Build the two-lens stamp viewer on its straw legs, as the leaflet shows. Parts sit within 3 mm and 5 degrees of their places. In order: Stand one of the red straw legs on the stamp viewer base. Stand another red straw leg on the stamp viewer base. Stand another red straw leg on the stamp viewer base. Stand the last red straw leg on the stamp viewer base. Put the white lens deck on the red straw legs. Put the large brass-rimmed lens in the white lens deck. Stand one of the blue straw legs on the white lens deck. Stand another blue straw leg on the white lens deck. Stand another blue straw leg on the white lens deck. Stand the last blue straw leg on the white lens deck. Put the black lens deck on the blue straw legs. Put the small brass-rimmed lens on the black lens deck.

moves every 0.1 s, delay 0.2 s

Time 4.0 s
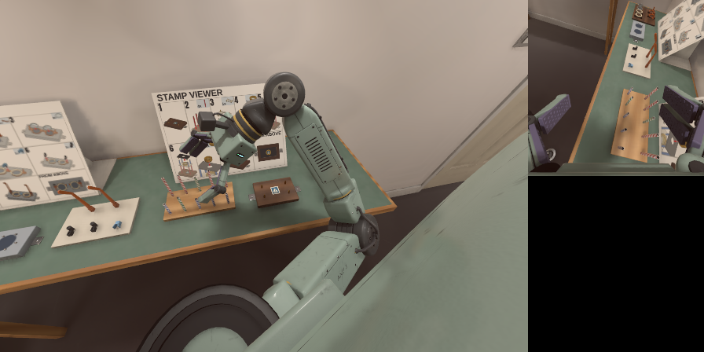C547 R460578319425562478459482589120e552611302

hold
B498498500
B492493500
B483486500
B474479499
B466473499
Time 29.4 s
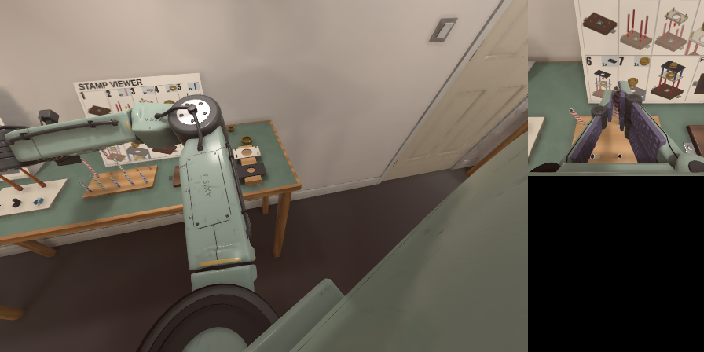C547 R369592368482555582598500522007e467555330

R556507506
R556512506
R553516506
R554521506
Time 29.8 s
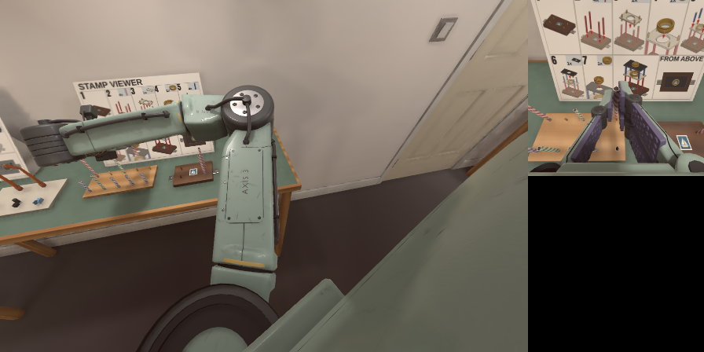C547 R395593370482555582598500522007e496552331

R551523505e549507490
R541525504
R528524503
R515518501
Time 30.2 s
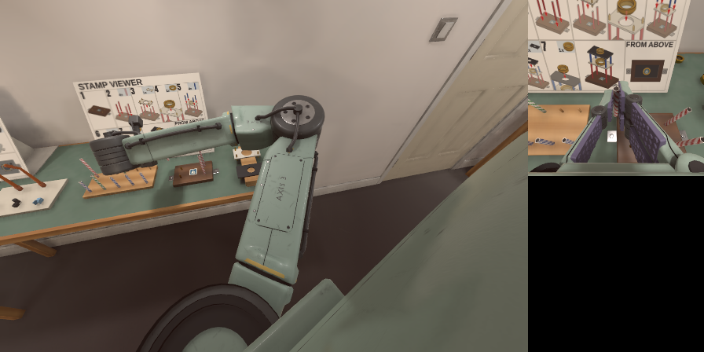C547 R417602373482555582598500522007e517556328

R505508500
hold
hold
hold
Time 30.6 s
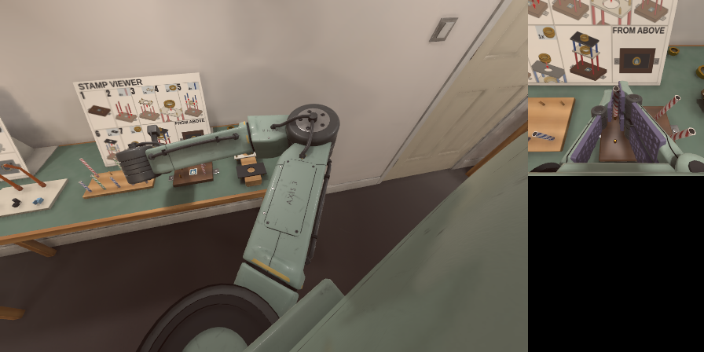C547 R421607373482555581598500521007e521558327

hold
hold
R499500501
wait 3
R500505500
R500510499
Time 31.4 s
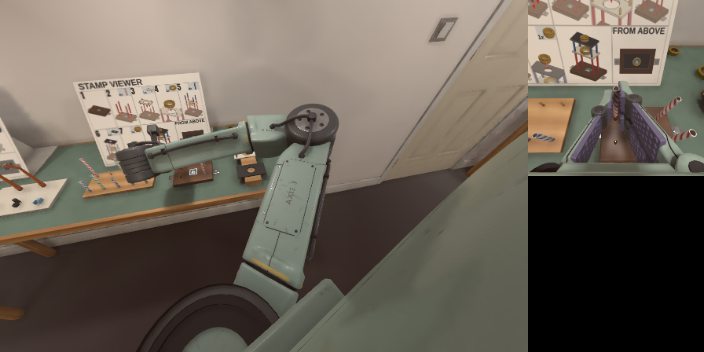C547 R420607373483555581598500521007e520558327

R500513499
R500513500
R500509501
hold
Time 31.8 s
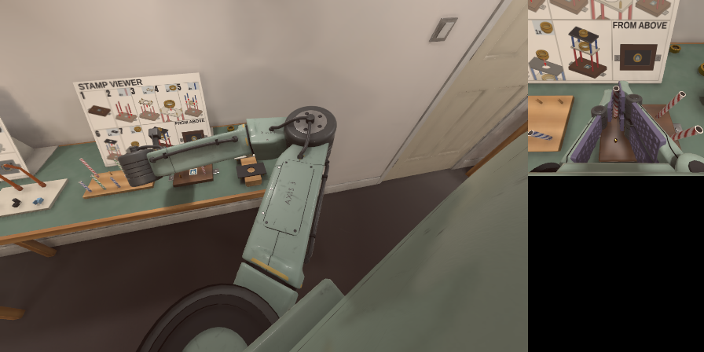C547 R420610373483555581598500521007e520560328

hold
R500501500500500500517
hold
hold
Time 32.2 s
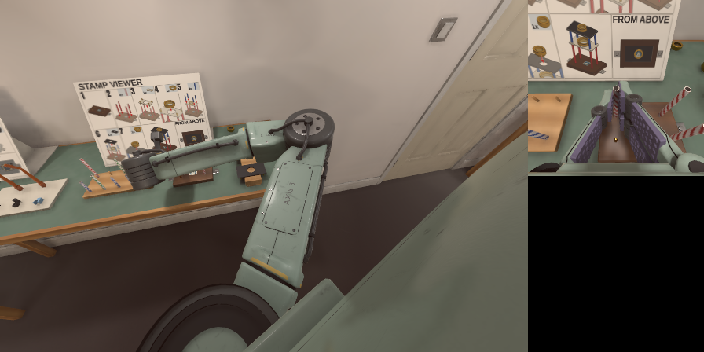C547 R420612373482555581598500521007e520561328

hold
hold
hold
R501496495
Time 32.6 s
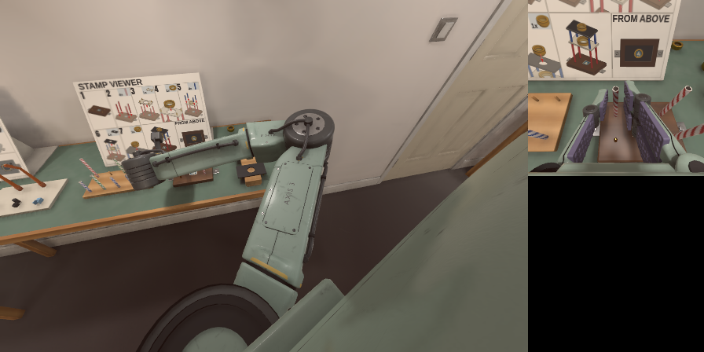C547 R420612373482555581598500521024e520561328

R504490485
R499484479
R487481479
R472481481
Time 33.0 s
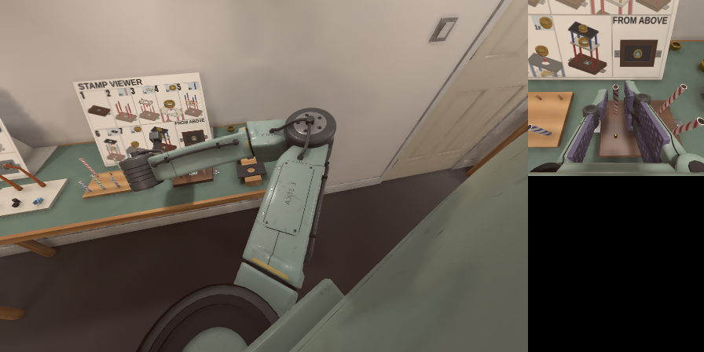C547 R421610370482555581598500521024e521560327

R460481485
R454483489
R450484490e446490506
R449487492
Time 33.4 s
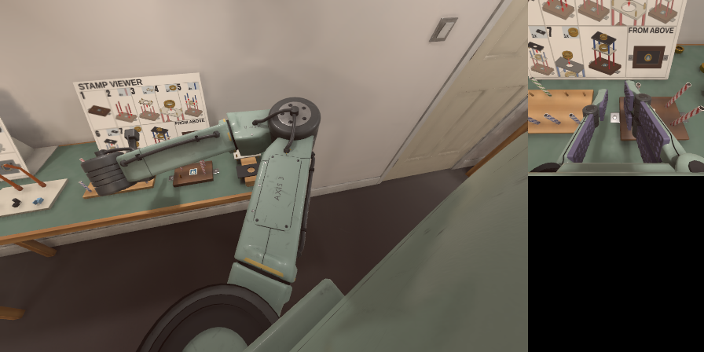C547 R408601361482555581598500521024e504555331

R449489494
R448492495
R449494497
R447497498
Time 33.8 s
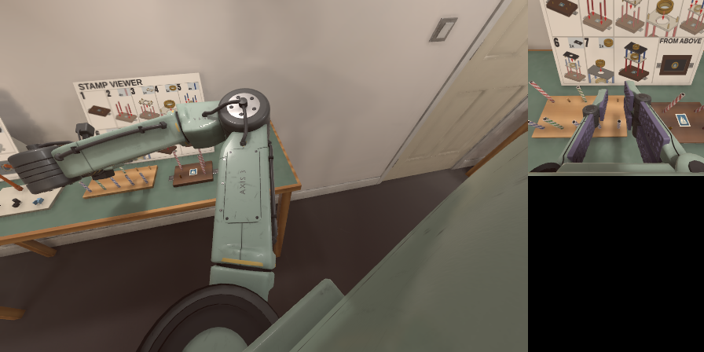C547 R388596358483556581598500521024e486553332

R448502499501499501500
R450509502e456509490
R451516505e456512488
R459525507
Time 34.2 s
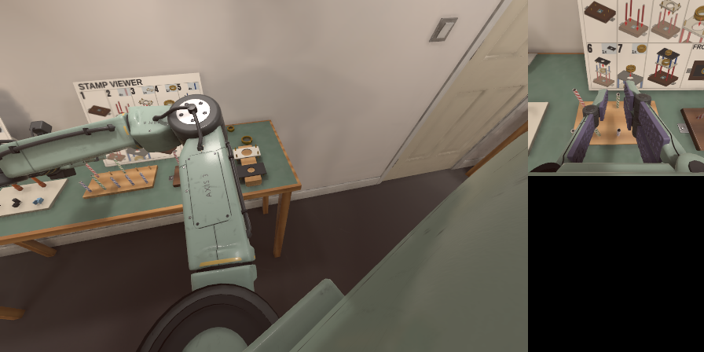C547 R363595357483555582598500521024e459557328

R470534509
R482534512
R492527514
R498517511
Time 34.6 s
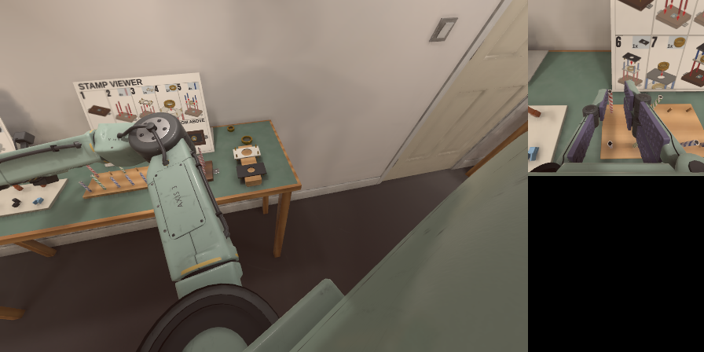C547 R347607361483555582598500521024e446565325

R500508506
hold
hold
hold
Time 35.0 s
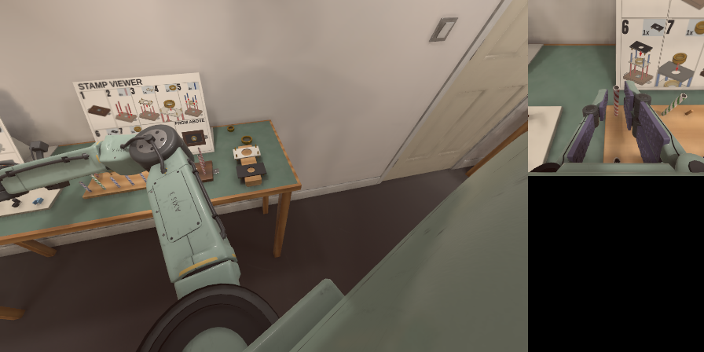C547 R346613364482555582598500521024e446568325

R501500500500500500476
hold
R500500501
hold
hold
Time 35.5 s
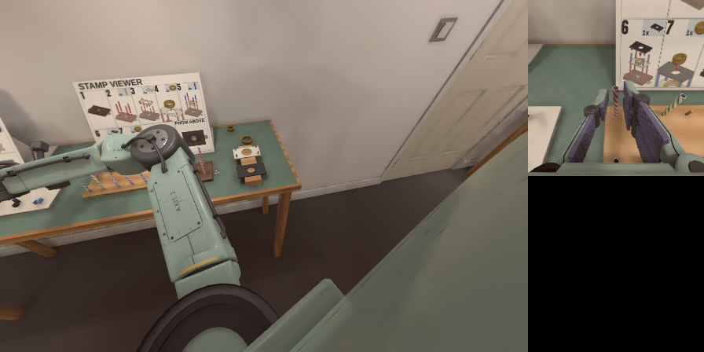C547 R346613364482555582598500522015e446568325

hold
hold
hold
R500495499
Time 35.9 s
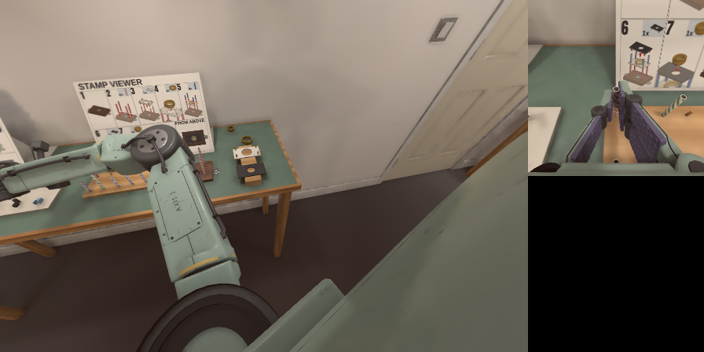C547 R346613364482555582598500521007e446568325

R500485500
R507479500
R520482499e519484506
R534489499
